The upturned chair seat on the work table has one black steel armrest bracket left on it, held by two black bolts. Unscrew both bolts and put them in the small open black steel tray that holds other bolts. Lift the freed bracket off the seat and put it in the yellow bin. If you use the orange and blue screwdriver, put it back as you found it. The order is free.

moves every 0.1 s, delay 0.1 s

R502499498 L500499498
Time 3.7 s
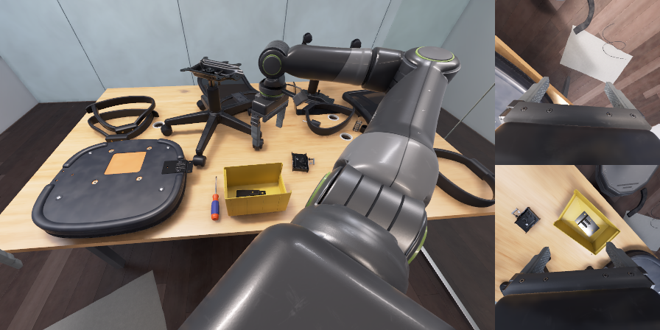C547 R513600374500600500436500424110e582544348 L347635279500600500435500424110e393607228

R502496497 L500497498
R502489497e500494501 L500490499e499489502
R503481498e500486501 L501481499e500481502
R503477498e500484501 L501477498e500477502
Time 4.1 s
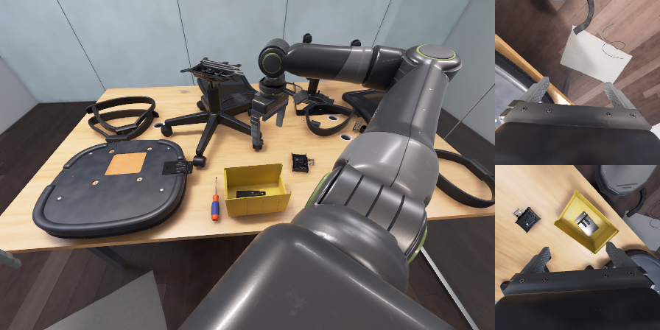C547 R513599374500600499436500423110e582543347 L347634279500600500435500424110e393607228

R503478497e500486501 L501479498e500478501
R502482497e500491502 L500484498e500479501
R502491498 L500492499
hold
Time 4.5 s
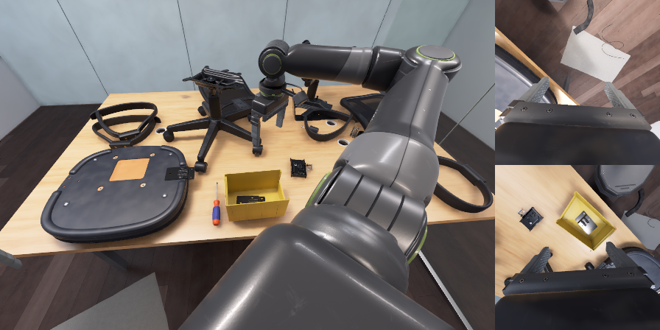C547 R513600374500600500436500423110e582545348 L347635279500600500435500424110e393607228

R502499498
hold
hold
R491507497507503502460
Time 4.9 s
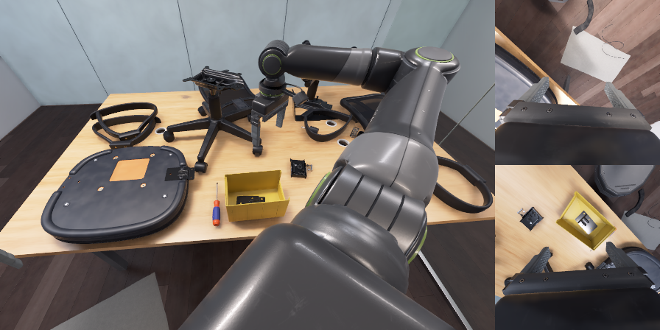C547 R513600374500600500436500423110e582544348 L347635279500600500435500424110e393607228

R479516497513507504460
R467524501515510507460
R460530504515511509500
R456533502513512511461
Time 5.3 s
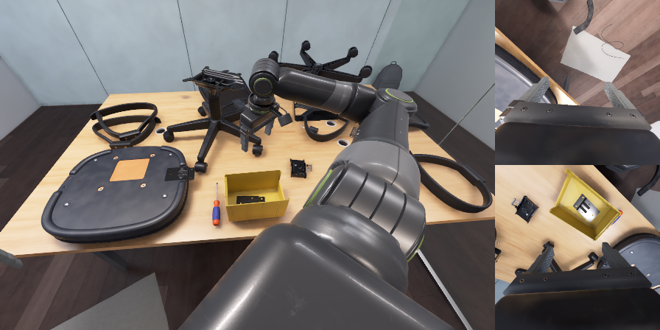C547 R500610375492598521426508434080e573577351 L347635279500600500435500424110e393607228

R455533498510513512500
R458534492508514511500
R461535486507514509500
R464535480505515508500
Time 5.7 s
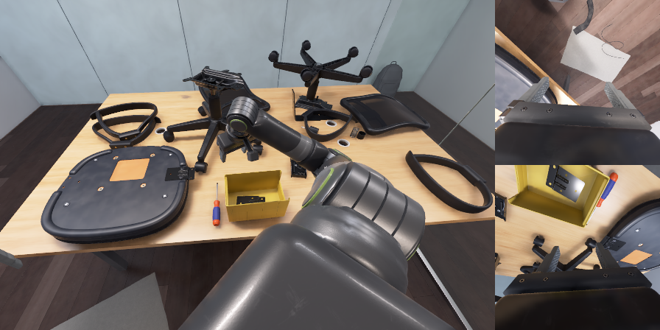C547 R481626373483592535412502452063e551614339 L347635279500600500435500424110e393607228

R467535475503516506500
R472535470501515503500
R476534465500515501500
R480533460499515499500
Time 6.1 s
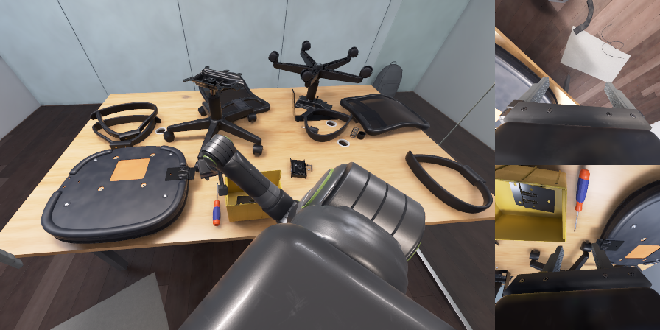C547 R468641360486590541404497474056e527636311 L348635279500600500435500424110e394607228

R484533458498513497500
R491538462498510497500
R497542468499508498500
R504540478
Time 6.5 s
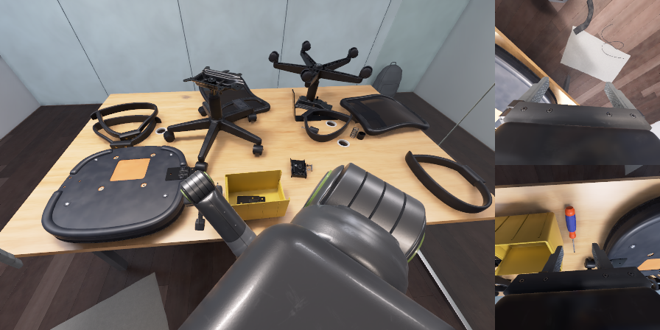C546 R463658345496592540400500490056e515641280 L348635279500600500435500424110e394607229

R507534487500501500500
R507524493
R505514496
R502506498
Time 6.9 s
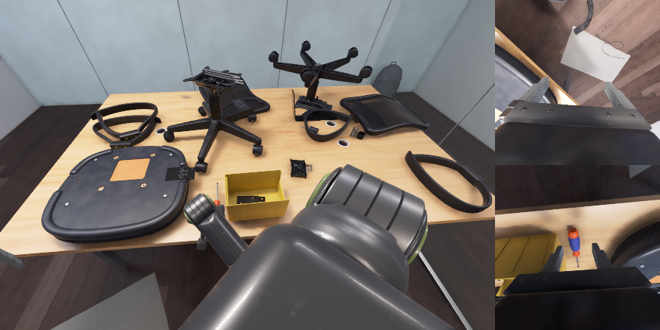C546 R465669341497592540400500491056e518642271 L347635279500600500435500424110e394607229

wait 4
L501499499
hold
R501499500
hold
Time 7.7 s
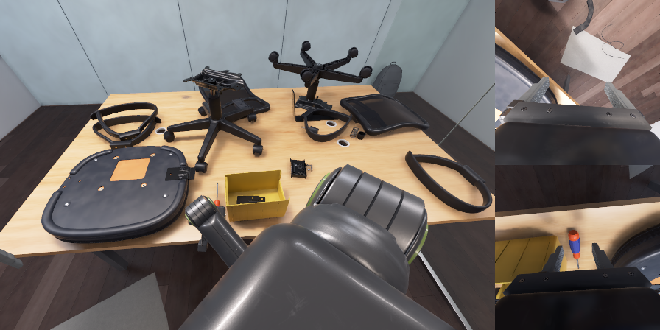C546 R465670341497592540400500491056e518642271 L347635279500600500435500424110e394607229

hold
R502506505505500501488
R503513511510500501500
R504517514514500501500
R504519516515500502500
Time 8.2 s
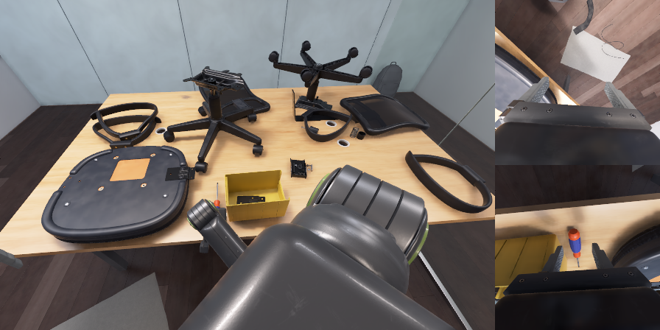C546 R466674344496587548400500491044e521642267 L347635279500600500435500424110e394607229

R503522518515500502500
R502524519514500501500
R502521517511500501500
R501515512507500501500
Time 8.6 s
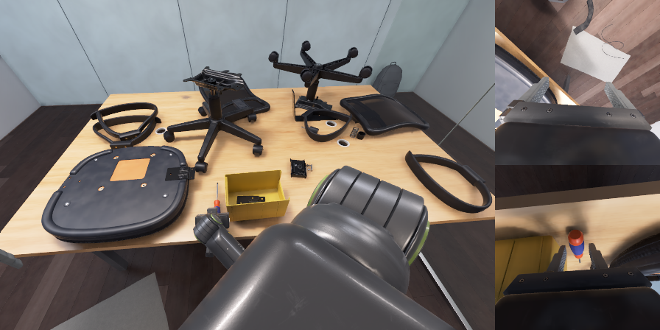C546 R467684352495575566400500492044e524642267 L347635279500600500435500424110e394607229

R501508506
hold
hold
R501500500500500500460
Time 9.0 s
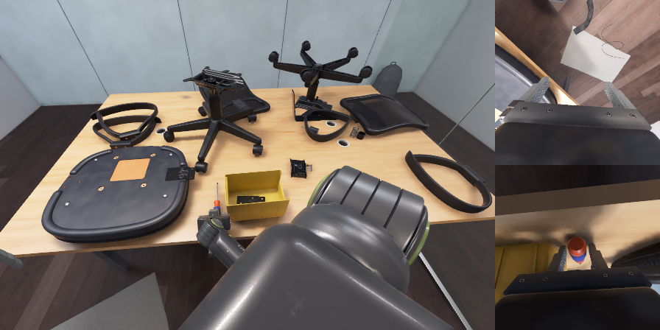C546 R467687355494572569400500492044e525642268 L347635279500600500435500424110e394607229

R501500500500500500460
R501500500500500500460
hold
hold
R501500500500500500469
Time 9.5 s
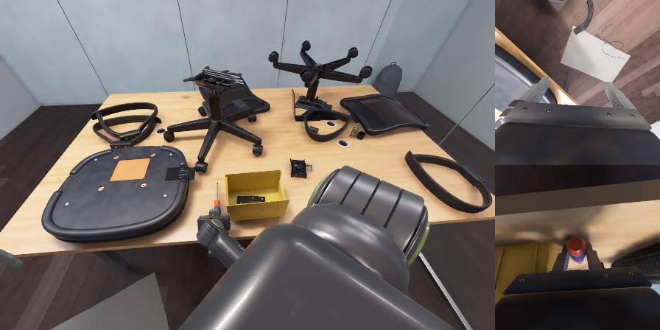C546 R467687355494572569400500492031e525642268 L347635279500600500435500424110e394607229

hold
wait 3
R491484499498502503500
R481470499494505505500
R478469500489510509500
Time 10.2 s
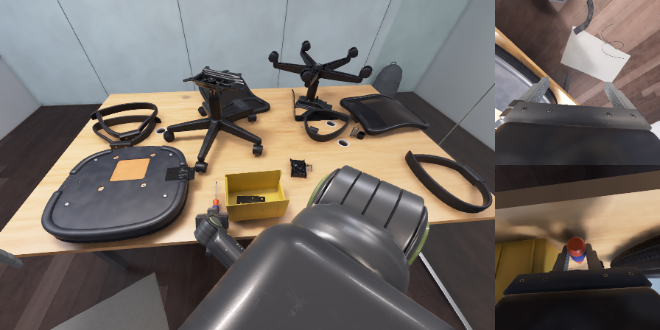C546 R463680354494575566400496495030e521642269 L347635279500600500435500424110e393607229

R481475501485514512500
R483477504483516514500
R485477507482516515500
R487477510482515515500
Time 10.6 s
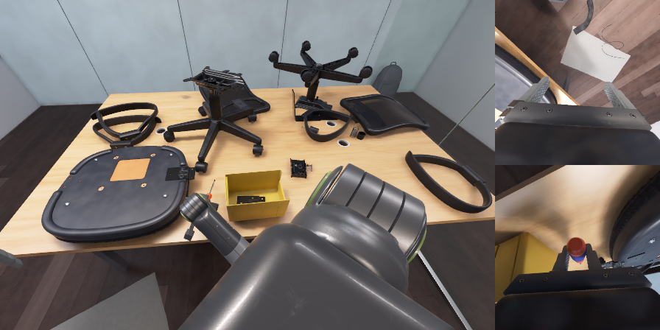C546 R455670356490588547405478521030e515641285 L348635279500600500435500424110e394607229

R488476512483515515500
R491476514483516514500
R494477516482516514500
R496478519482516515500
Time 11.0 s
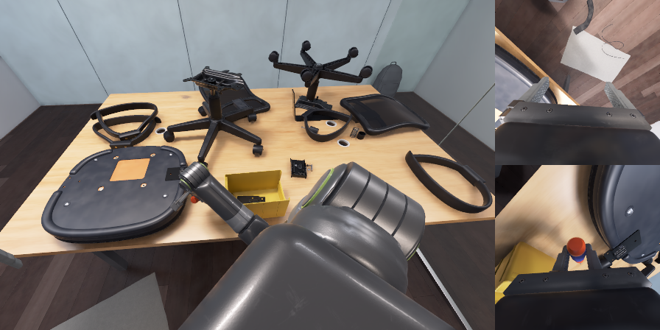C547 R450660362480594527419468549030e517637308 L348635279500600500435500424110e394607229

R499478521483516515500
R502480523483516515500
R504482524482515515500
R506483525482515515500
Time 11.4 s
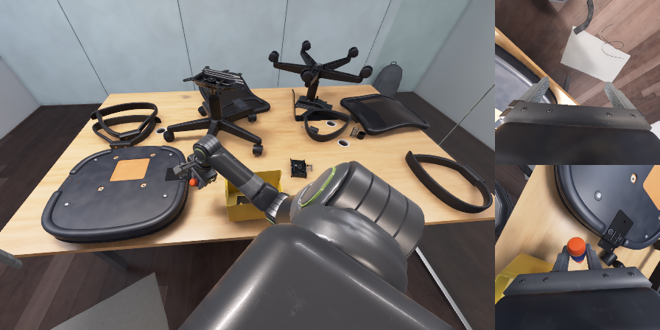C547 R450652371463593508441470575030e528627328 L348635279500600500435500424110e394607228

R508485526483516515500
R511488526483516514500
R514491526483516514500
R516493526483516515500
